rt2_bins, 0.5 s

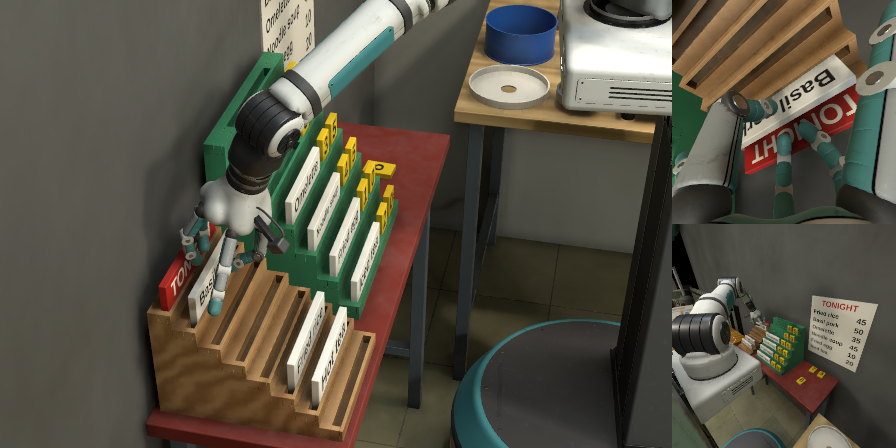R 655 520 219, 37 -4 -93, 92 -10 37, 34, tips 0 -25 147, 111 -36 131, 15 20 147, -15 21 147, -112 -37 129. Base. Camera 287 1773 1191, 12 -81 -58, -99 -14 -1

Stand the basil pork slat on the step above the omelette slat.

0 132 128 117 128 126 130 234 128 134 128 128 128 128 124 123 128 132 123 128 128 128 128 128 128 128
